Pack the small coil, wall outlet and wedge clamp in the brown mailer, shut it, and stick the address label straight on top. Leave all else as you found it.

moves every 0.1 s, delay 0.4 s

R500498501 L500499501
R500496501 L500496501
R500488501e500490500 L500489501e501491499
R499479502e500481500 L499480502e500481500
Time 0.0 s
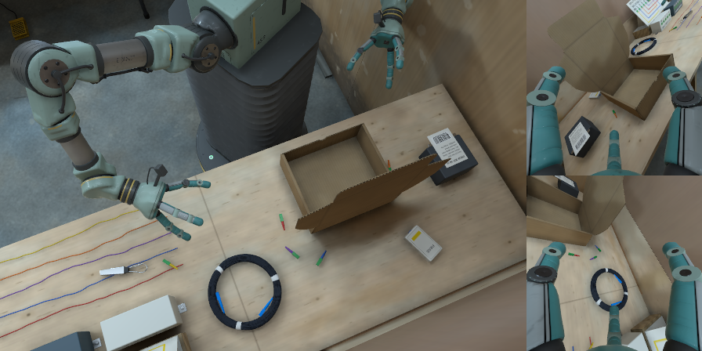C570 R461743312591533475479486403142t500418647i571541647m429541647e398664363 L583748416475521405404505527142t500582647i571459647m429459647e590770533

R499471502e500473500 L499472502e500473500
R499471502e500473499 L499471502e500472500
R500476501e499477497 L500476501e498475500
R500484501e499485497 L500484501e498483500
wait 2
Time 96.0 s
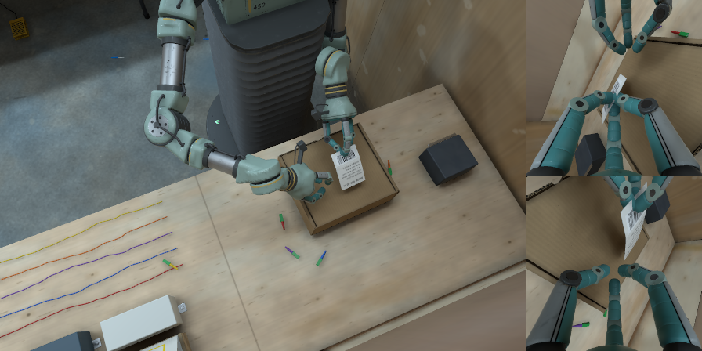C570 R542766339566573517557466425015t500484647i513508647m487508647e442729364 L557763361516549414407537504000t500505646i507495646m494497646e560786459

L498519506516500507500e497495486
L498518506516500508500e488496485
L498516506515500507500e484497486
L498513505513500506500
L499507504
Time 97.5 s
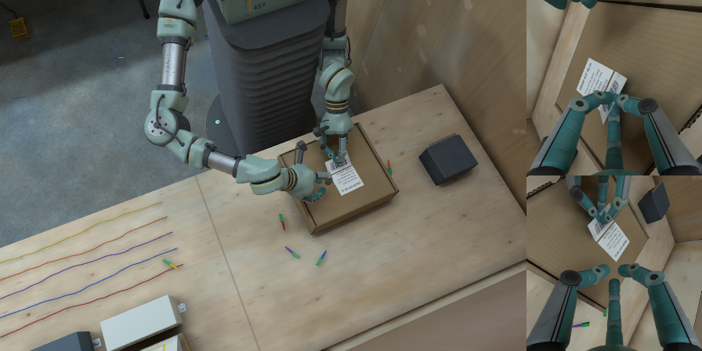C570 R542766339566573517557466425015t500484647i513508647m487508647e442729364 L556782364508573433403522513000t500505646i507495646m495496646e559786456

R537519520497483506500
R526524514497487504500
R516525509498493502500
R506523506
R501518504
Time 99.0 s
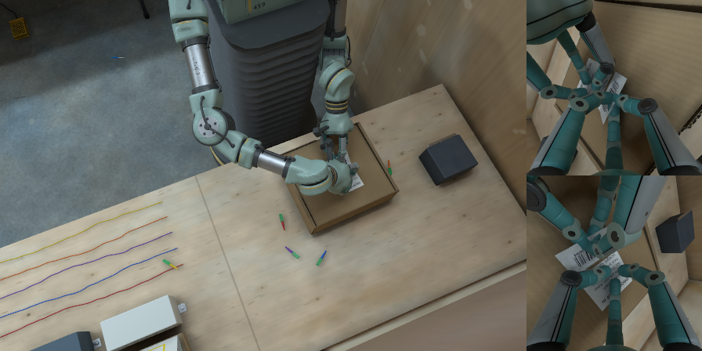C570 R563782351553580530578470445013t500486646i513508647m488509646e470734367 L556783364508573433403522513000t500504646i506495645m495496645e559786456

Rm497498501 L500497502t500483488i478514483m521513483
L500495502t500496496i491506494m507505494
Rt500496502 L500494502t500511500i507497500m492496500
Rt500496502m496499500 L499493503t500506500i504498501m495497501
Rt500496502 L498492505t500514501i511494502m490493502
Rm496500501 L496492506t500512502i506496502m492494503
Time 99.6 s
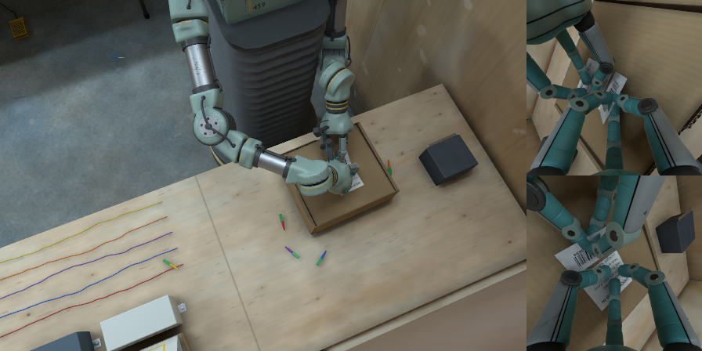C570 R563782351552580531578470445013t500486646i513508647m488508647e471733367 L556782364508574433403522513000t500506646i507496646m494497646e559786456

Rt500495502 L495492508t500517502i507496501m488490503e498499499
Rm497501502 L493492510i502499500m488488504e502499500
Rt500496502m497502502 L492492513t500517503i502498500m485485504e504500502
L492492515t500517503m484484504e504501503
Rm497502502 L493493512t500517503m483483504e510500501
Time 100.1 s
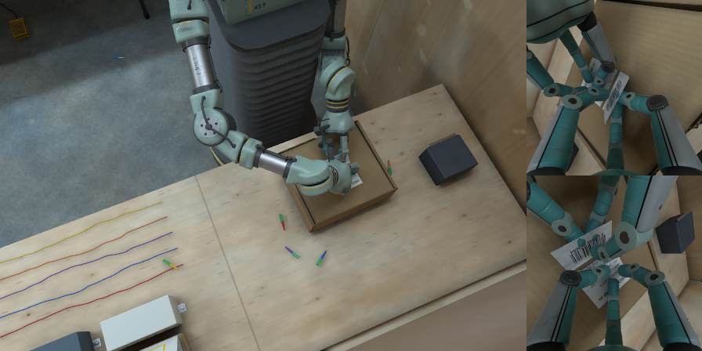C570 R563782351552580531578470445014t500485646i513508647m487506646e471733367 L556781366508574433403522513012t500513644i516491647m490499644e557786456

L494495507t500509503m496494502e518497498
Rm496502502 L499498502t500499500i500501499m502502499e525495496
L497496507t500488496i490506494m515510494e508498500
Rt500495503 L495494514t500493499i502499500m504504499e486503505
L494494515t500492497i493504496m509506496
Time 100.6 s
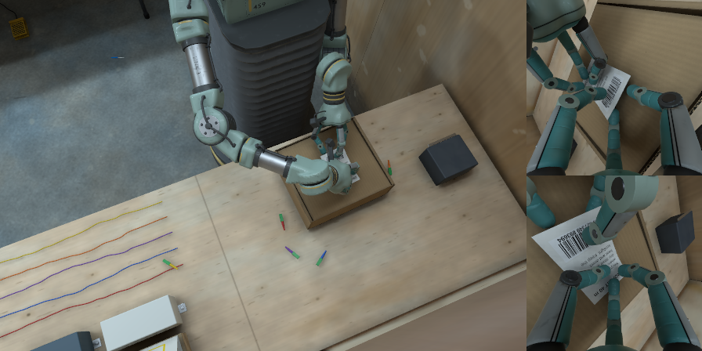C570 R563782351552580530578470445014t500485646i513508647m487507646e471733367 L553779370508574433403522513040t500532647i518489647m474484648e561786457

L496496510t500501501i507496502m497498502
Lt500500501i505497502
Rt500494502m496501501
Lt500500501
hold
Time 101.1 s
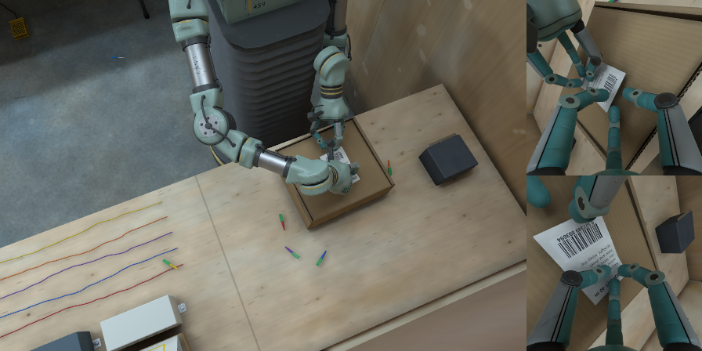C570 R563782351552580531578470445014t500486647i513508647m487508647e471733367 L552778374507573433403522513021t500522645i514492644m484491644e559786459

Rt500494502
L500499500
L499499500
Rt500493503
hold
hold
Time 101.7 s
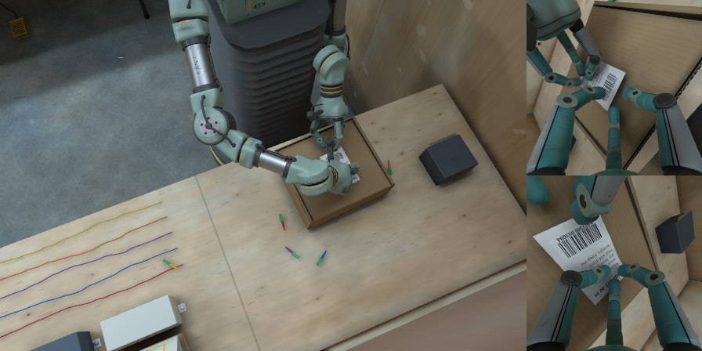C570 R563782351552580531578470445014t500485646i513508647m487508646e471733367 L552778374507574433403522513030t500523647i520488647m481489646e559787459

R498500501 L509491506
R496496502 L519482511500501499500t500504500i504498500m496498500
R492493511500499500500m496500502 L532476516497503497500t500505500m495498500
R487492522t500494502 L542475517495504495500t500504500m496498500e527498503
R483495533m502499500 L550476518494505493500t500505500i505497500m495497500e545498509
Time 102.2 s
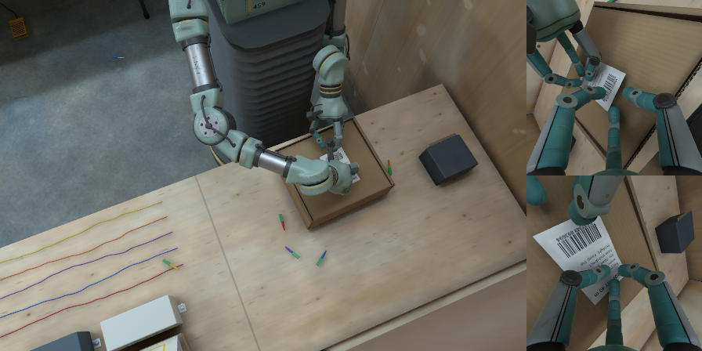C570 R563782351552580531578470445014t500485646i513508647m487508646e471733367 L551778374507574433403522513030t500523647i520488647m481489646e558787459

R482498536t500503499m504499499 L555477518494505493500e553495511
R485502530t500506498 L557479517494505493500t500506500i506497500m495497500e557493515
R490505521m502500499 L558480515495504494500t500503500i503498500e557491519
R495507511t500503498m501500499 L558482514495504495500t500505500i505497500m495497500e555488521
R498508505 L557483513496504496500i503498500e549487523
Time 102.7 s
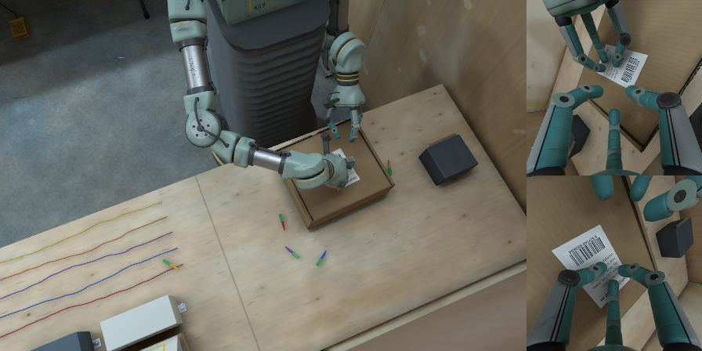C570 R560780356552580531578470446021t500478649i513508647m483508648e464734366 L565770379508570429405527516040t500528647i524486647m476486646e564786460

R499506502 L550486512497503496500t500504500i504498500m496498500
L541488510497502497500i502499500
L525492506
R500503499t500498502m498499501 L512496503
R503502492
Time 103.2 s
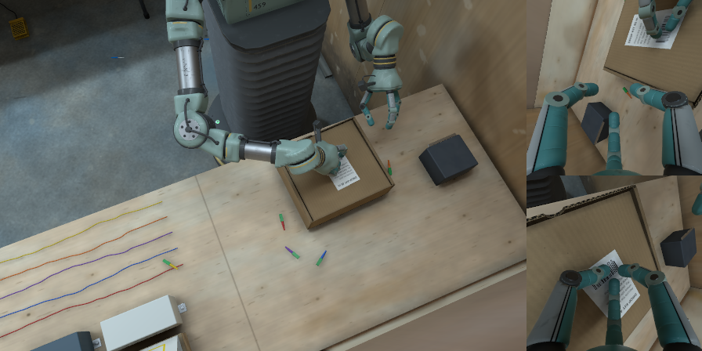C570 R556782365552579531578470445013t500486646i513508647m488508646e457737367 L592761386508563423409537520055t500535647i531482647m469482646e592781470

R507502484t500497502m497499501
R511502478 L500499500
R512502476t500496502
R512503476m496501501
R510503477t500496502
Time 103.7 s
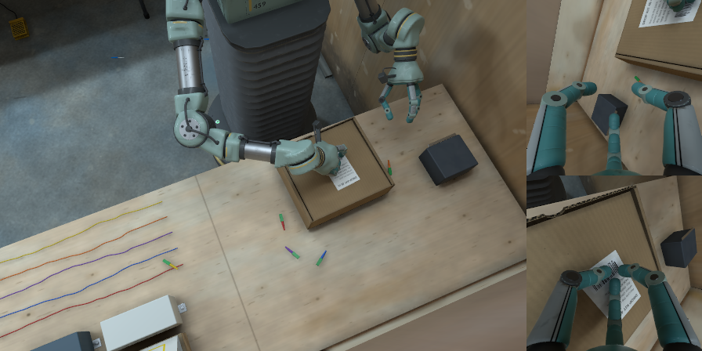C570 R556783365552579531578470445012t500487646i513508647m488507646e458737367 L601759388509562422410539521059t500537647i532481647m467481646e596780473

R506503483
Rt500496502m496502502
Rt500496502
R499504499t500496502
Rt500496502
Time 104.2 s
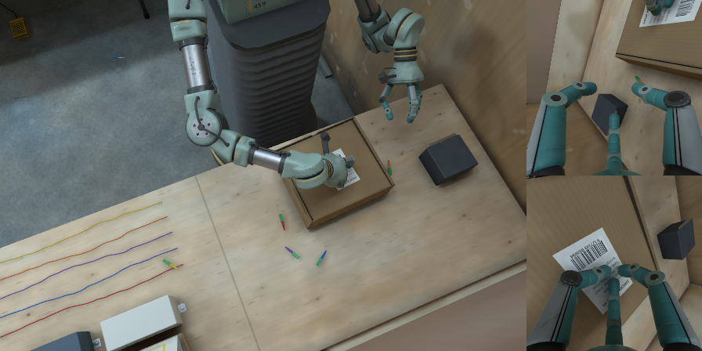C570 R561782354552579532578470446013t500486646i513508647m487507646e468734367 L601759388509562422410539521059t500537647i532481647m467481646e596780473

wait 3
R492493498499501500500t500495502i501500500m496502502
R485481498499503500500t500492501i504502500m493504501
R477474497500509497500t500490501m492504501
R473472499501515494500t500498499m498501499
R466477500501520492500t500498499i505503500m498502499
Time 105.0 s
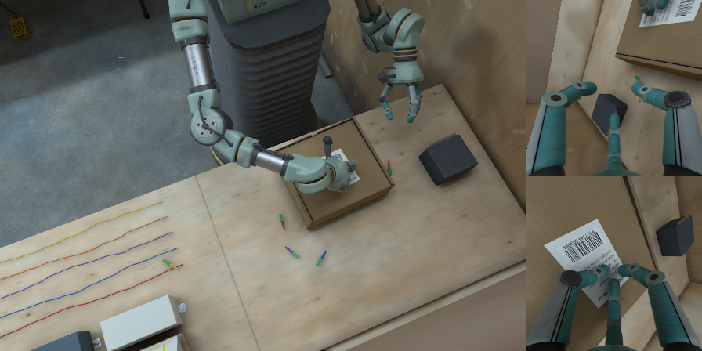C570 R562782353552579532578470445015t500485647i513508647m487507647e468734367 L601759388509562422410539521059t500537647i532481647m467481646e596780473

R461478501501521492500m499501499
R455479500501522492500t500495499i507504500m495503499
R451479498502521492500t500498500i503502500m497501500
R445480497502521491500t500493500i507505500m493504500
R441480497502521491500t500497500i504502500m497502500
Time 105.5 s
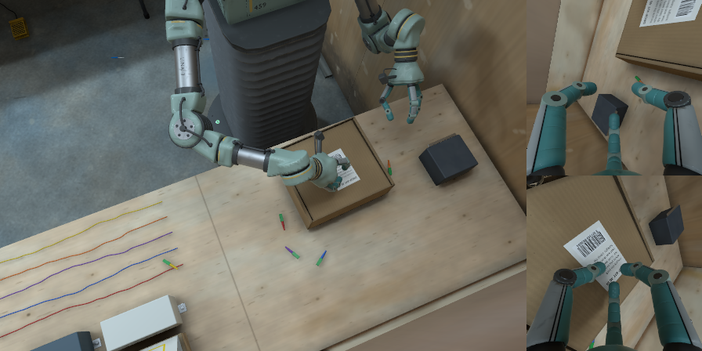C570 R552773352562576521565466432028t500477647i518510647m480511647e447733365 L601759388509562422410539521059t500537647i532481647m467481646e596780473

R437481498501520492500t500491500i508505500m493505500
R438481498501518493500t500497500i503501500m497502500
R444484498501515494500t500493500i506504500m494504500
R454487498501512495500i504502500m496502500
R471492499501508497500
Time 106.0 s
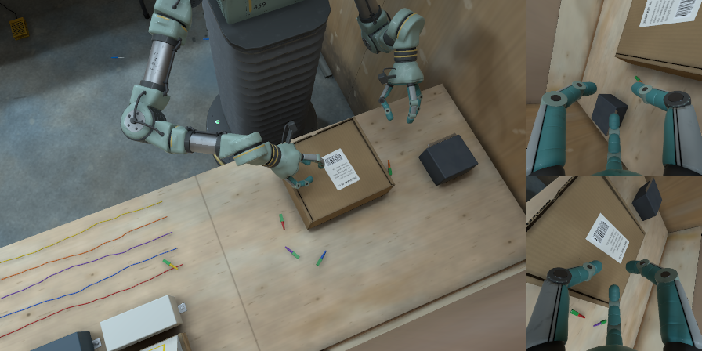C570 R532765350573568502538462416043t500471647i525515647m475515647e423732370 L601759387509562422410539521059t500537647i532481647m467481646e596780473

hold
hold
hold
hold
hold
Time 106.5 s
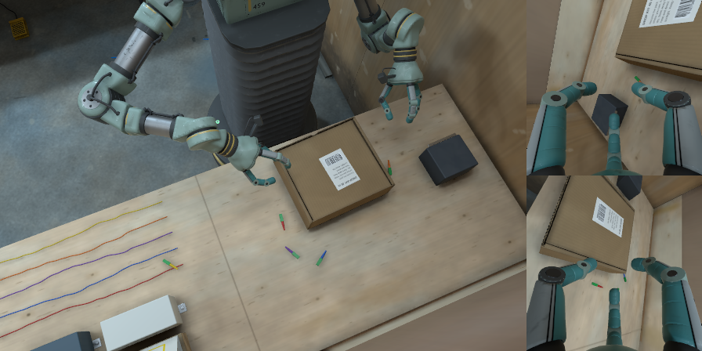C570 R510759348578562486515460409058t500463647i532518647m468518647e399728382 L601758388509562422410539521059t500537647i532481647m467481646e596780473

hold
hold
hold
hold
hold
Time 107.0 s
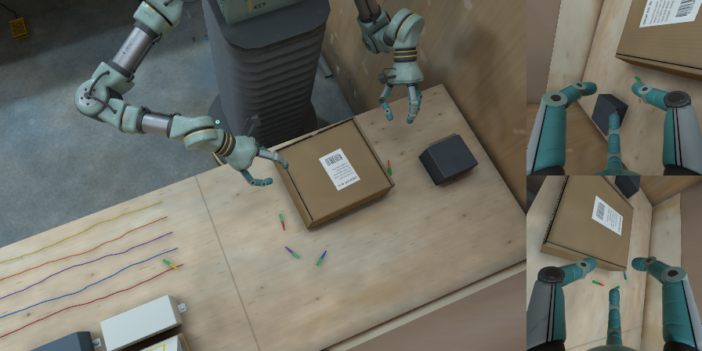C570 R509759348578561486514461409059t500462647i532519647m468519647e398727382 L601759387509562422410539521059t500537647i532481647m467481646e596780473

hold
hold
hold
hold
hold
